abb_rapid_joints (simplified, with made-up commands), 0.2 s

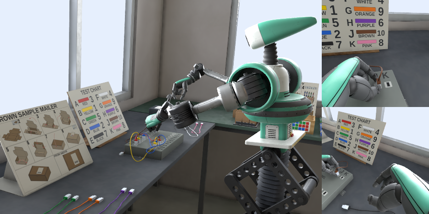R joints 66 42 -32 52 90 -78 -16, 631 -317 203, -17 47 -87, 93 36 1, 10, tips 15 29 124, 15 64 125, 6 44 74, -10 41 66, -22 39 60. L joints 67 18 -79 75 28 -45 103, 628 -71 67, 14 -61 -78, -96 -29 5, 0, tips 13 -38 123, 16 -59 125, 6 -45 63, -10 -42 57, -22 -41 51. Torso joints 262. Base. Camera -427 1721 635, 49 -85 -21, -86 -51 6
T_ROB_R: MoveAbsJ [66.2,41.9,-31.7,52.5,89.5,-78.1,-16.4], v10, fine, tool0;
T_ROB_R: g_MoveTo 9.7;
T_ROB_R: Set_thumb [15.1,29.3,124.3];
T_ROB_R: Set_index [15.2,64.4,125.1];
T_ROB_R: Set_middle [6.1,43.6,74.2];
T_ROB_R: Set_ring [-9.9,40.6,66.0];
T_ROB_R: Set_little [-21.6,39.1,60.0];
T_ROB_L: MoveAbsJ [66.5,17.8,-79.2,74.9,28.2,-44.6,103.1], v10, fine, tool0;
T_ROB_L: g_MoveTo 0.0;
T_ROB_L: Set_thumb [13.2,-37.7,123.4];
T_ROB_L: Set_index [15.7,-59.1,124.7];
T_ROB_L: Set_middle [6.4,-44.9,63.2];
T_ROB_L: Set_ring [-9.8,-42.5,56.5];
T_ROB_L: Set_little [-21.9,-41.4,51.3];
Set_torso [261.6];
Set_base [0.0,0.0,0.0];

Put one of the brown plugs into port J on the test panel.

T_ROB_R: MoveAbsJ [66.5,41.7,-31.8,51.9,89.5,-78.2,-16.6], v20, fine, tool0;
T_ROB_R: Set_thumb [15.1,29.4,124.3];
T_ROB_R: Set_index [14.7,64.3,124.9];
T_ROB_R: Set_middle [6.0,43.7,74.5];
T_ROB_R: Set_ring [-9.9,40.7,66.1];
T_ROB_R: Set_little [-21.4,39.1,59.8];
T_ROB_L: MoveAbsJ [66.1,17.3,-79.3,73.6,28.0,-43.7,102.8], v30, fine, tool0;
T_ROB_L: Set_thumb [17.7,-65.0,110.7];
T_ROB_L: Set_index [21.1,-31.8,111.8];
T_ROB_L: Set_middle [6.4,-45.2,63.9];
T_ROB_L: Set_ring [-10.4,-42.6,56.7];
T_ROB_L: Set_little [-21.5,-41.5,52.2];
Set_base [0.0,0.1,0.0];
